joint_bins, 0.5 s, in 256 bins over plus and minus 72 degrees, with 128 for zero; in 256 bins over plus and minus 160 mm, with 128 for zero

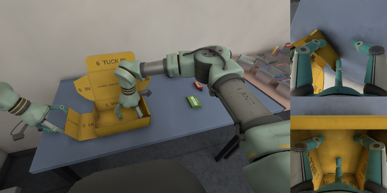R joints 95 13 -107 85 -109 88 70, 521 -27 17, -1 0 -100, -90 43 1, 83, tips 0 -50 146, 44 25 146, -42 25 146. L joints 77 61 -81 97 -98 83 102, 494 269 43, 4 -48 -87, -7 87 -48, 74, tips 0 45 147, 39 -22 146, -39 -22 146. Torso joints 260. Base. Camera 104 -14 521, 72 -14 -68, -19 -98 0

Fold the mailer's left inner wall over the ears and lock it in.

128 128 128 128 128 128 128 147 128 128 128 128 128 128 128 128 128 128 117 138 134 136 120 147 134 128 128 128 128 127 129 128 128 129 128 128 128 128
